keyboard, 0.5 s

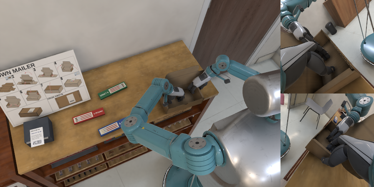R 354 1129 680, -1 100 0, -94 -1 -33, 20, tips 16 32 123, 21 67 125, 4 68 125. L 231 1147 621, 0 100 0, -94 0 -33, 35, tips 16 -22 124, 21 -71 124, 4 -72 125. Base. Camera 1964, 3 87 50, 100 -3 0

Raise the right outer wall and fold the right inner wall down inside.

R> d1 r1 w1 x18 thumb 0 8 -2 index -1 -7 -2 middle 1 -5 -1 L> w1 x1 thumb 0 -2 -1 index -1 1 1 middle 0 0 -1
